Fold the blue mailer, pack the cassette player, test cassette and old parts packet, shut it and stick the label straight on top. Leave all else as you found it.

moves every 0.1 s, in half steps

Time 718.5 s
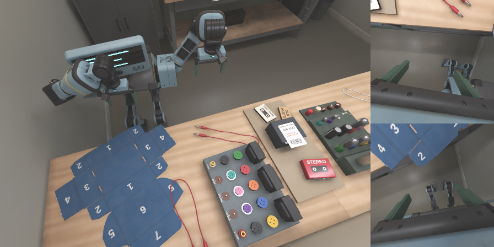C560 R420668380501600501401501486110e352650382 L523652411500600499401500486110e517636478

hold
R500498500 L500498500
R500490502e499488504 L500490502e500490502
R500480502e497476508 L500480502e502480504
R499470504e497468510 L498470502e505472505
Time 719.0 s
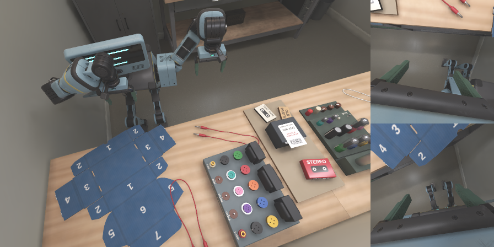C560 R420665381501600501401501486110e352647383 L523650412500600499401500486110e517634478

R498464502e499462510 L498464502e507464505
R500456500498500500500e499456510 L500458502498500500500e507458505
R500450500e502454514 L500450502e504456501
R500448502e504454514 L500448500e501456496
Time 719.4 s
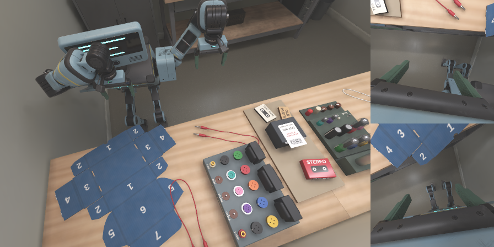C560 R419655381501600500401501486110e352637386 L523640412500600498401500486110e518625479

R500454500e504458512 L500454500e502458498
R502460498e501460510 L500460500e502460500
R500464500e499462508 L500466500e504462501
R500464500e499462508 L500464500e504462501
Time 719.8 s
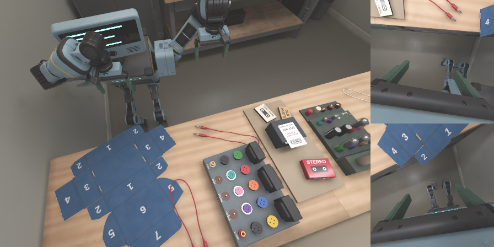C560 R419646381501600500401501486110e353628388 L523630412500600498401500486110e518616479

R500460498e499460510 L500460500e502460500
R500460500e501460510 L500460500e500460500
R500462500e499462508 L500464500e500460500
R500462500e501460508 L500460500e500460500
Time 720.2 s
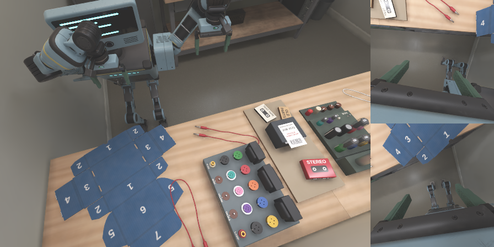C560 R419637381501600500401501486110e353619391 L523622412500600498401500486110e518607479

R500462500e501460508 L500460498e500460500
R500460498e501460510 L500460498e498458498
R502460498e501460510 L502462500e498460500
R500460500e501460510 L500460500e498460500
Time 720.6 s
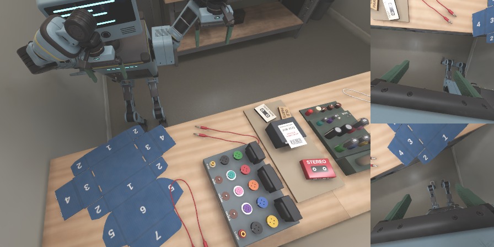C560 R419628381501600500401501486110e353610393 L523613412500600498401500486110e518598479

R500462500e501462508 L500462500e498460500
R500460500e501460508 L500462500e496460499
R500460500e501460510 L500460498e496460499
R500460500e501460508 L500460500e496460499
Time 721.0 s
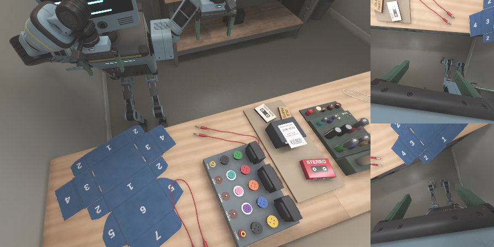C560 R419620381501600500401501486110e353602395 L523605412500600498401500486110e517589478

R502462500e501462508 L500462500e498460500
R502462500e501460508 L502460500e498460500
R500458498e501458508 L502458500e496458499
R500458498e501460508 L500460500e498458498
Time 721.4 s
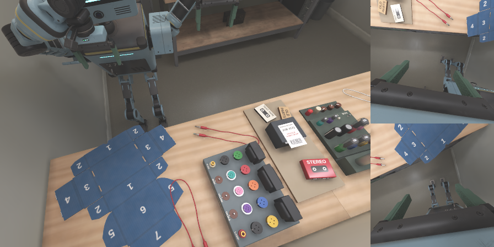C560 R420610381501600500401501486110e354593396 L523595412500600498401500486110e516580478

R500460500e501460508 L498460498e498460498
R500462500e501462506 L500462498e500460498
R500468498e499464504 L500468498e502462502
R500480498e496470501 L502478498502500500500e504468503
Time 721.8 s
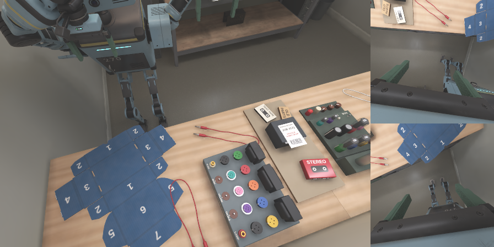C560 R420602381501600500401501486110e354584398 L523587412500600498401500486110e516571478

R500490498502500500500e498482500 L502490498e504480499
hold
L500500498
hold
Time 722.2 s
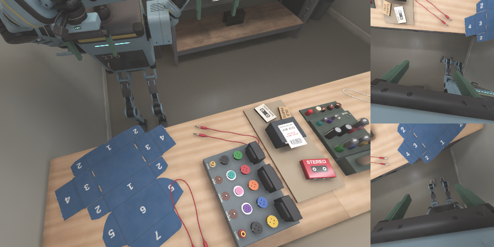C560 R420601380501600501401501486110e354582397 L523586411500600500401500486110e517569478

hold
R500498500
hold
B502503499
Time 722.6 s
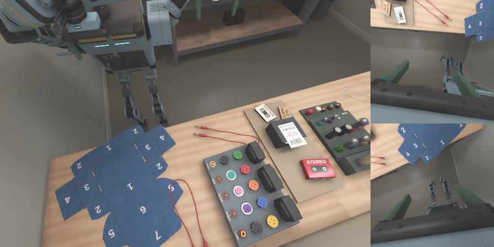C560 R420601380501600501401501486110e354582398 L523585411500600499401500486110e517569478

B505507497
B508511496
B510515494
B513519493
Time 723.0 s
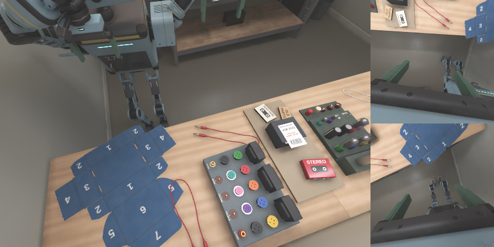C560 R424601377501600501401501488110e357582396 L528585406500600499401500488110e521569474

B516523491
L502500500 B519526490
B521529488
B522531487
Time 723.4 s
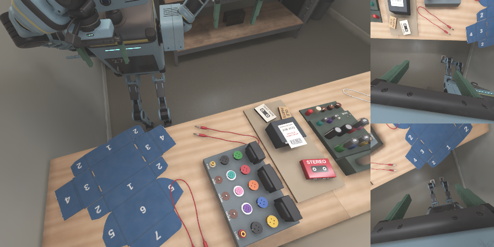C560 R433601369501600501400501491110e367582391 L538585395500600499400500491110e533569464

B523533487
B525535487
B526536486
B526536485
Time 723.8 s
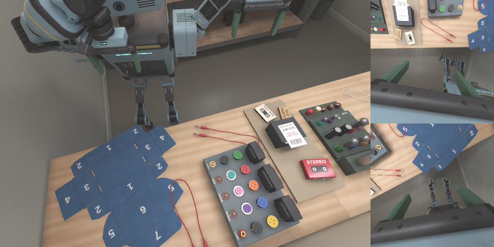C560 R445601359501600501400501495110e380582383 L551585380500600499400500495110e549569450

B526537485
B526537486
B526535486
B525534486
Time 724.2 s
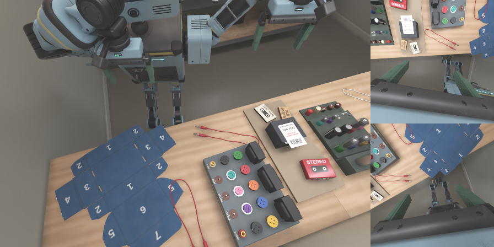C560 R457601348501600501400501500110e393582375 L564585364500600499400500500110e565569433

B523532487
B521530488
B519527489
B517524491
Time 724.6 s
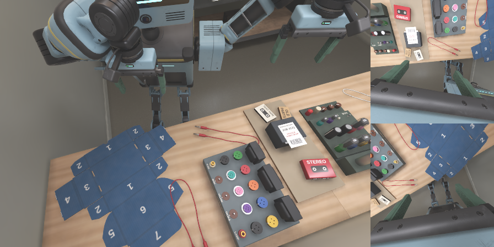C560 R465601340501600501400501503110e403582368 L573585352500600499400500503110e577569420

B514520492
B511516493
B509513495
B506509497
